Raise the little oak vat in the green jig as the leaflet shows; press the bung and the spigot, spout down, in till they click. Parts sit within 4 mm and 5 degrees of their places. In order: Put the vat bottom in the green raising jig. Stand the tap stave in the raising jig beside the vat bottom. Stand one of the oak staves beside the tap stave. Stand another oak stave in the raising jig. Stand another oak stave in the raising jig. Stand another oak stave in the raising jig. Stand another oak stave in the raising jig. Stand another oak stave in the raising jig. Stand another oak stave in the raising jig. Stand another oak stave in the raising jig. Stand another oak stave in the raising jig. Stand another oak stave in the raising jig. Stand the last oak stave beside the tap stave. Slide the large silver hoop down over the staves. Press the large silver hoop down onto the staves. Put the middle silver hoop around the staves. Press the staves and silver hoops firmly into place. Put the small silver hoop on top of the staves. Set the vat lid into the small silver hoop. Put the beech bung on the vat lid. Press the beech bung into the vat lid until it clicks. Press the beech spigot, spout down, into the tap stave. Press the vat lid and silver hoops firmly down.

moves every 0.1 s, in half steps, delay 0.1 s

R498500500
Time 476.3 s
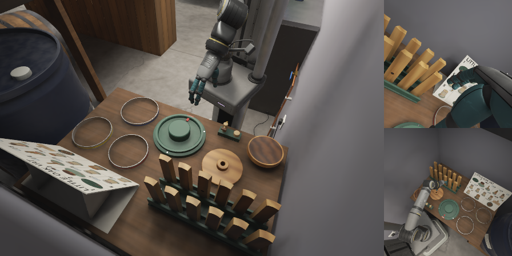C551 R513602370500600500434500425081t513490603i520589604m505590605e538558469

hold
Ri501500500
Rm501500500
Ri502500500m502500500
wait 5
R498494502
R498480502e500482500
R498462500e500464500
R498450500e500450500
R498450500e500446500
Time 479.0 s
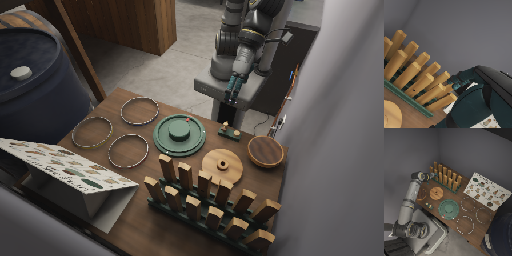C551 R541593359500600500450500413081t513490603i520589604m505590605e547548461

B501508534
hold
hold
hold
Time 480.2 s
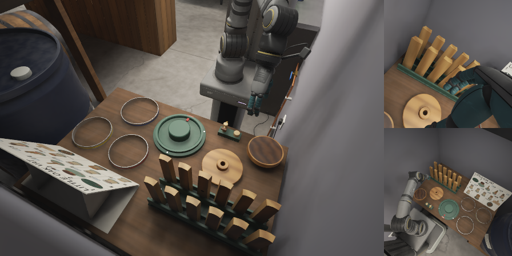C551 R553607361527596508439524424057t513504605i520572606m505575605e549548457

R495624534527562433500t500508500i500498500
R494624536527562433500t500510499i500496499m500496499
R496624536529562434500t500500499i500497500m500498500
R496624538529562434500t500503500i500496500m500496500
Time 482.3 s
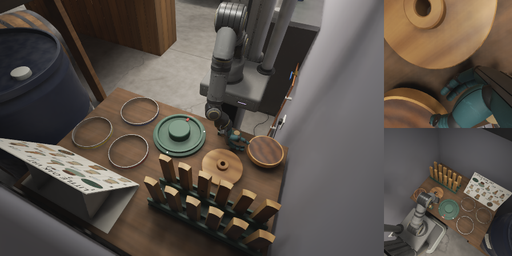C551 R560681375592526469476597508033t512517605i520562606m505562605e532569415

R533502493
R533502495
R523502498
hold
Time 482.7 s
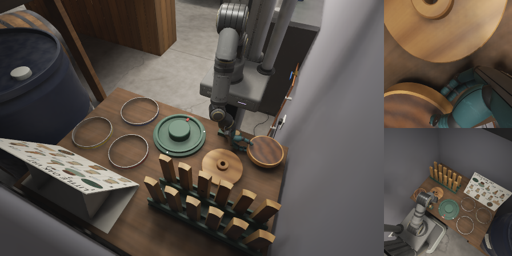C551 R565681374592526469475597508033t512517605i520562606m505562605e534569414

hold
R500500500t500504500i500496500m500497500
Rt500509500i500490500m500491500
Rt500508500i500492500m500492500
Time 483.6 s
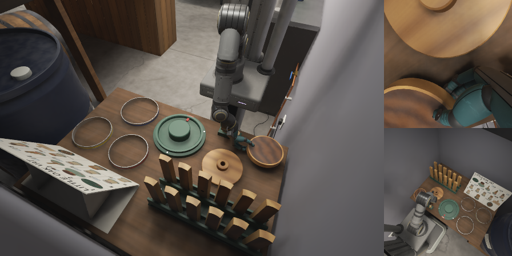C551 R566681374592526469476597508015t513526604i521553605m505553604e534569414

R498498500
R498482500
R496464499500500500500
R493446503499502496500
R487434504496502489500
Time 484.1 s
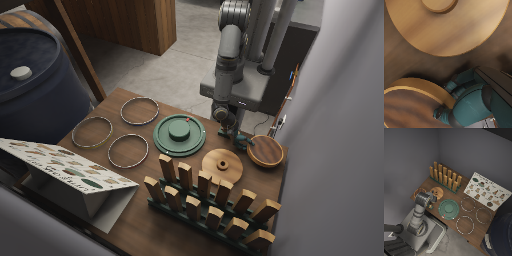C551 R566678374592526469476597508015t513526604i522552605m505553604e535568415

R474424510492506476500
R457418515487508466500
R433428528487514468500
R409444536490520476500
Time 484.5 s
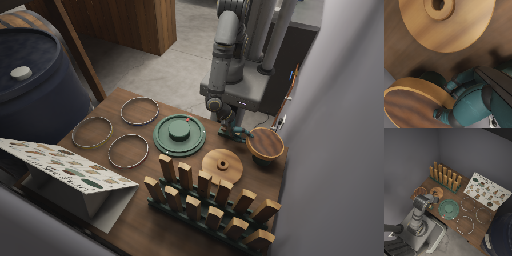C551 R562665376593513465488599504015t513526604i522552605m505553603e534562422

R391468545494524485500e469490531
R381484550497526491500
R376496553499528496500
R374500555500528498500
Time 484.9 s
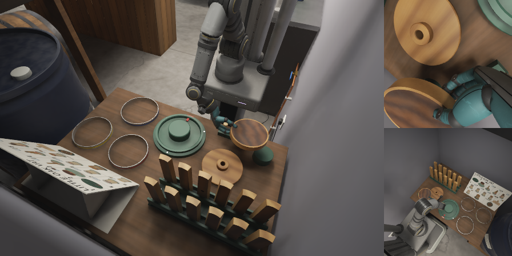C551 R544660383588504452497600502015t513526604i522552605m505553603e528560428

R374500555500528500500
R374500555500528500500
R376500555500528500500
R374502555500528500500
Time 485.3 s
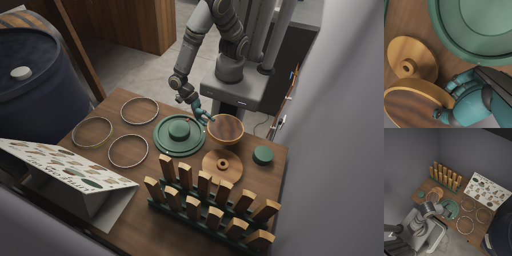C551 R522660391578504438497600502014t513526604i522552605m505553603e521561432

R376504555500528500500t504531485i496485494m500488496
R378506553498526500500
R389514549498522498500
R400522545498516498500
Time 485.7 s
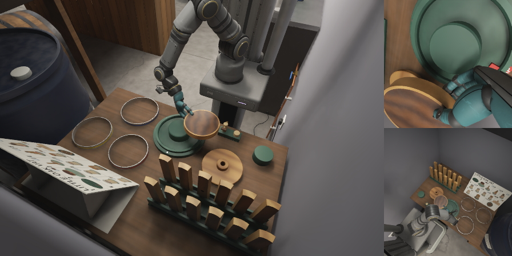C551 R501661400568504426497600503015t513526604i520552605m505553604e513564435

R413530539500510500500
R424534534
R434536530
R445534526
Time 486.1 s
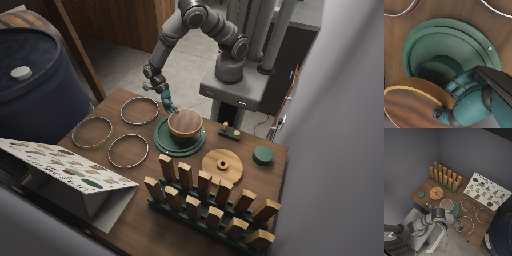C551 R485666407564504423497600503015t513526604i520552605m505553604e502574436

R463524516
hold
hold
R500500500
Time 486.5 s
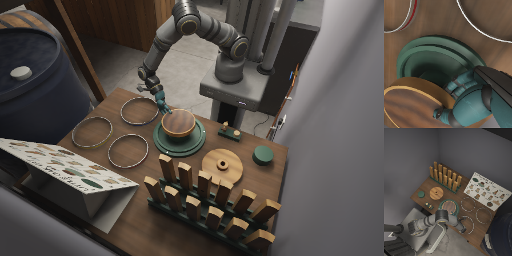C551 R480670409563504423497600503015t513526604i520552605m505553604e499578437

hold
hold
R500508498502500500500
R500516498505500505500
R500520498511500510500
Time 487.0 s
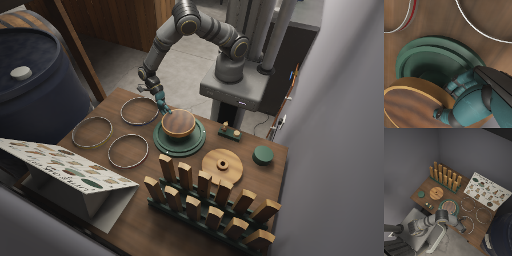C551 R480671409563506423496600504015t513526604i520552605m505553604e498578437

R502518498516500513500
R502516498520500515500
R500512498523500518500
R500510498523500520500
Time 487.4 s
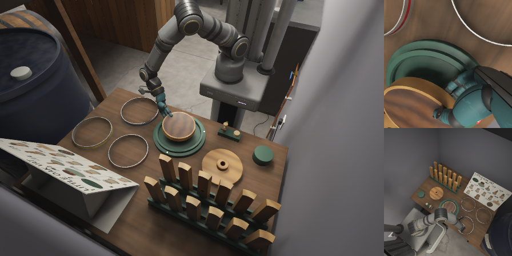C551 R481674409563517424489599513015t513526604i520552605m505553604e500577435

R500506498523500520500e538474476
R502504498523500520500
R502504498523500518500
R500502498516500513500
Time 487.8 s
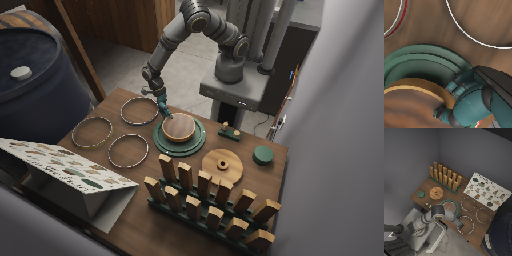C551 R481676409560534427479594526015t513527604i520554605m505554606e506573431

Rt504528486i497481492m499485492
hold
hold
R500502500504500503500t502521491i497485494m500488494
Rt501508498i498495499m500496499
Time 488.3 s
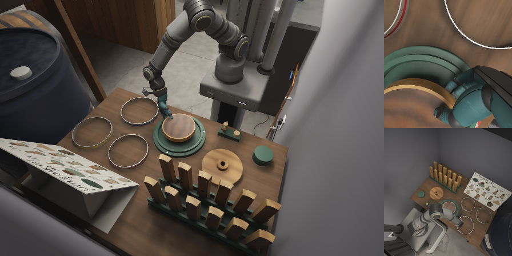C551 R481676409558539429475592530015t513528603i521555606m505555606e509571430

Rt500499500i500501500m500501500
Rt500499500i500502500m499501500
Rt500499500i500502500m500502500
R500500498t500499500i500502500m500502500
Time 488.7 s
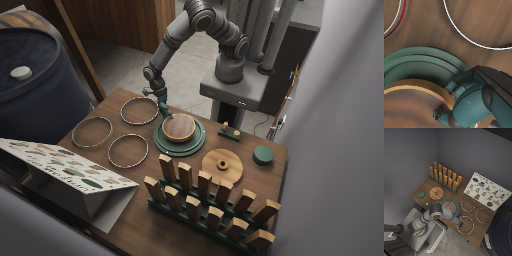C551 R481676409558540429474591531019t513525603i521556606m505556606e509571430

Rt500495500i500505499m500505499
Rt500492500m500505499
Rt500492501i499503500
Rt500496501m500502500
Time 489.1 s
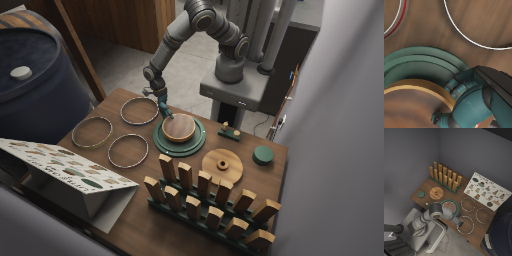C551 R481676409558541429474591532030t513519604i521561605m505560605e509571430

R498500502t500497501i499503500m500504500
R490496511507500507500t500496500i500505500m500508500
R480490521514500512500m500509500
R475482528521500518500t500497500m500508500
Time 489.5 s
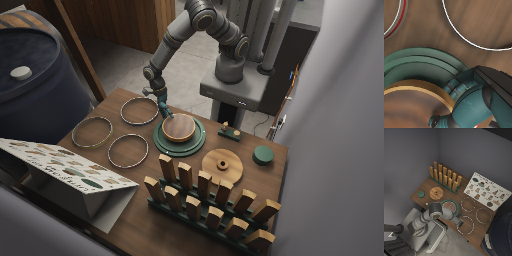C551 R480676410557543430472590534038t513514604i520565605m505564605e510570430

R473472532525500520500m500506500
R473450532527500523500m500502500
R475428530527500523500m500498500
R477420527525500520500m500496500
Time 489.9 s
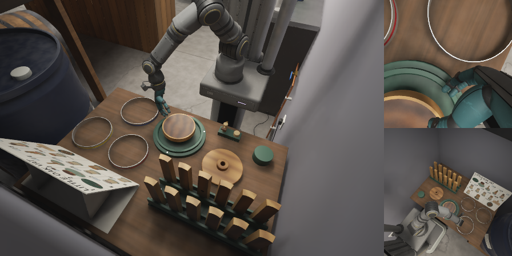C551 R475671416551559438462581546044t512512604i520567605m505570605e516566430

R482426521521500518500
R488450512
hold
hold
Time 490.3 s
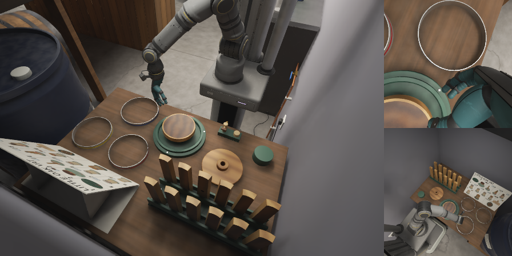C551 R472660419545570445455571554043t512512604i520567605m505567605e525559432

R498498500
hold
hold
R500472500
R500442500
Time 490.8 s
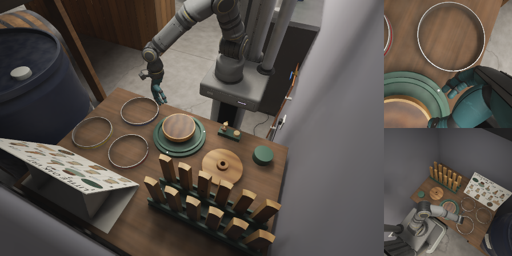C551 R472660419545570445455571554043t512512604i520567605m505567605e526559433

R500416500
R500406500
R498400500
R500398498502498500500t500503500i500497500m500497500
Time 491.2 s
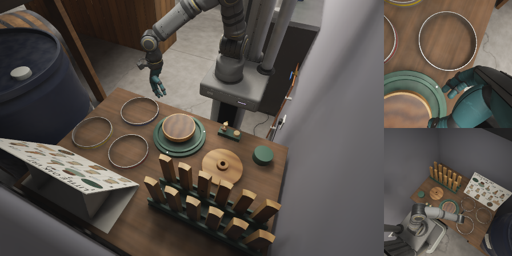C551 R472644419545571445455571554043t513512604i520567605m505567605e533553440

R503400494502496500500t500505500i500495500m500495500
R511408483502490502500t500501500i500499500m500499500
R531436444500464512500t501509499i499496499m500496499
R556466404500436524500t500501500i500498500m500498500
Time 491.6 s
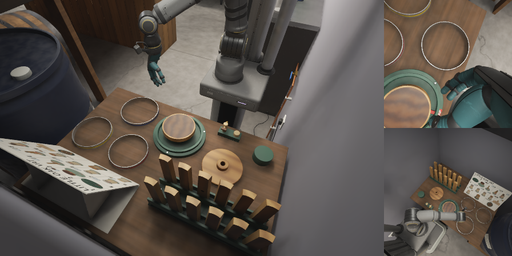C551 R473630418545572447452570553037t513515604i520564605m505564605e537550447

R578490367501412533500t500507499i499495499m500496499
R591498350500400536500t501514497i499492499m500492498
R592502341500396538500t500499500i500501500m500501500
R589502336498396540500m500503501
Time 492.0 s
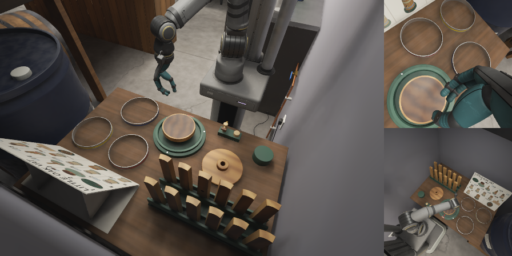C551 R486628398552581472421558522020t513525603i519557604m505557604e541549453

R581502333490402535500
R574504329483410528500
R564504328476416521500
R556506327475420518500
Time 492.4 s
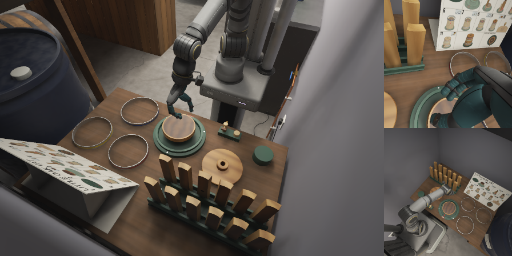C551 R499629371543590495413540472032t513518604i520562605m505562605e544550445

R548506325473422518500
R544506325473422516500
R544504329473424516500
R540508340473428514500
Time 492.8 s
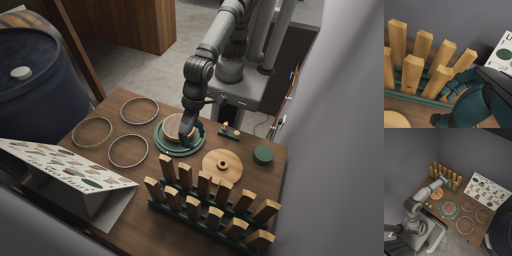C551 R509630338533594501436524426032t513518604i520562605m505562605e542558426

R530522377478446511500e477558427
R517534420485464506500
R507532459489482502500
hold
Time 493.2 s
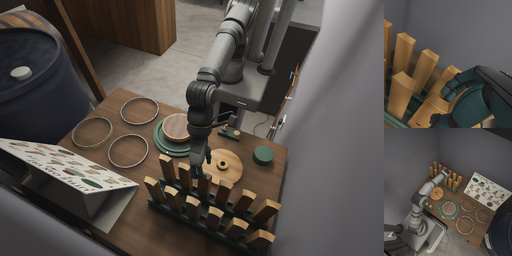C551 R513634322528596501457513411032t513518604i520562605m505562605e539567415

hold
hold
hold
hold
R498514502
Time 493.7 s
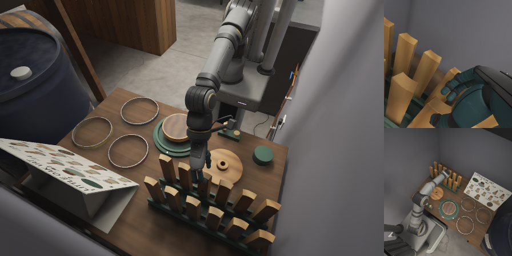C551 R513635321528596499458512410032t513518604i520562605m505562605e539567415

R498528500
R498540500
R498540500t500503500i500498500m500497500
R500530502t500508500i500492500m500492500
